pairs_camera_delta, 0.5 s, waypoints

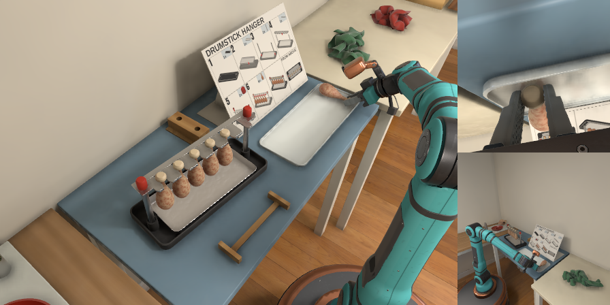R 428 -186 1293, -55 19 82, -61 58 -54, 24. Camera 838, 0 -69 -73

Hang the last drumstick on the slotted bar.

position x=+0 y=-48 z=-50 rotation rx=+0.8 ry=-1.0 rz=+1.0 grip=-2
